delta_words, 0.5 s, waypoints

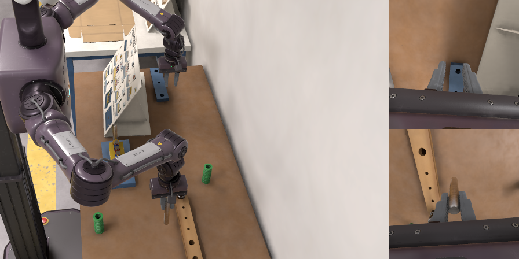R 18 1245 904, 1 100 0, -98 1 -22, 18. L 7 1250 1531, 0 100 0, -98 0 -20, 29. Base. Camera 1401, 6 70 71, 100 -8 0

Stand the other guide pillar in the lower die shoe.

R left 124 down 9 away 140 tipaway 0 close 18 L right 0 tipaway 0 B500500500
